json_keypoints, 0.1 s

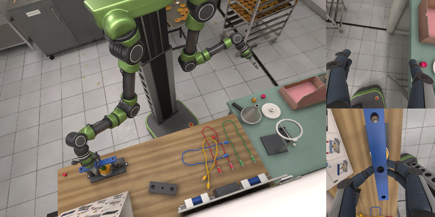R 260 -663 1022, -4 2 -100, -94 34 4, 23, tips 0 -21 144, 12 19 146, -12 19 146. L 267 572 975, 17 55 -82, 95 -30 0, 126, tips 0 75 145, 12 -74 147, -12 -74 147. Base. Camera 740 -430 2047, -45 22 -87, 59 80 -10
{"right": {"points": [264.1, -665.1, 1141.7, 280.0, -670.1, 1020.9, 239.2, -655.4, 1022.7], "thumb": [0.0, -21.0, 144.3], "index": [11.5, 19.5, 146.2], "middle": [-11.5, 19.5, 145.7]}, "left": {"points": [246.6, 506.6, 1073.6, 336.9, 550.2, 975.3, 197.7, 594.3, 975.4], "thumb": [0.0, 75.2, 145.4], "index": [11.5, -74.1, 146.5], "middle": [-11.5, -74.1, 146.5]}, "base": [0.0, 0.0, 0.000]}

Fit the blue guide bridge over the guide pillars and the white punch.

{"right": {"points": [263.8, -665.5, 1135.3, 273.0, -668.0, 1014.8, 246.1, -658.3, 1015.9], "thumb": [0.0, 5.3, 133.1], "index": [11.5, -3.2, 136.4], "middle": [-11.5, -3.2, 135.2]}, "left": {"points": [246.4, 506.9, 1073.6, 336.9, 550.4, 975.3, 197.6, 594.6, 975.2]}, "base": [-0.2, 0.0, 0.000]}
